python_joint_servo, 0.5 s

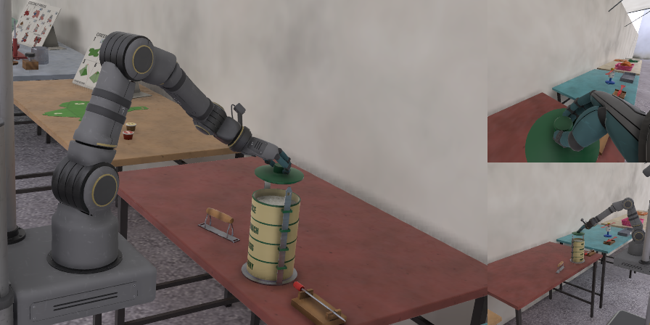R joints -22 16 -3 113 96 -38 -9, 579 71 1052, 68 22 -70, 34 -94 3, 26, tips 14 20 104, 18 59 105, 4 59 105. Torso joints 575. Base. Camera -413 -1247 1589, 53 79 -31, 84 -54 8
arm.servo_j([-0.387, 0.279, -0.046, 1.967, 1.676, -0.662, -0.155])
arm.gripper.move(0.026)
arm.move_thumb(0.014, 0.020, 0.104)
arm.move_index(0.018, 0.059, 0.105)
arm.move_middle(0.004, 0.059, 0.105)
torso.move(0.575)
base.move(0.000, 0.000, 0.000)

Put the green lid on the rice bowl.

arm.servo_j([-0.406, 0.413, -0.061, 1.986, 1.506, -0.663, 0.066])
arm.gripper.move(0.011)
arm.move_thumb(0.015, 0.036, 0.100)
arm.move_index(0.017, 0.048, 0.102)
arm.move_middle(0.004, 0.054, 0.104)
